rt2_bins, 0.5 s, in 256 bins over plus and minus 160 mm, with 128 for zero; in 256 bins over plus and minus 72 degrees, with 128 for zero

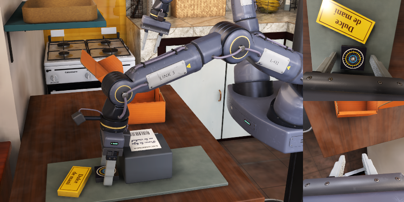R 454 -293 180, 28 -3 -96, 96 -6 28, 41. L 699 324 22, 17 0 -98, -2 -100 0, 81. Base. Camera 763 1156 540, -20 -91 -37, -98 22 -1

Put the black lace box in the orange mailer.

0 128 128 128 128 128 128 161 128 128 129 128 128 128 130 128 128 128
